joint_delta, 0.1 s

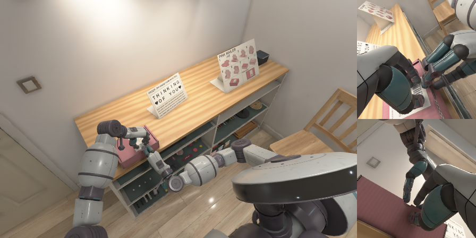R joints 74 22 -83 109 120 82 -91, 723 109 922, 94 2 -34, 34 1 94, 9, tips 21 38 153, 23 78 155, 9 55 92. L joints 93 39 -57 91 95 -77 -47, 764 110 942, 5 0 -100, -1 100 0, 27, tips 21 -35 152, 30 -83 154, 6 -83 154. Torso joints 414. Base. Camera 152 284 1839, 53 -39 -75, -60 -80 -1

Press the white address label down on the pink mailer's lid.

R500500500499500499501501t500500499i500500500m500500500 L494502501502498507496520t500511501i500483501m500497500 B500500500
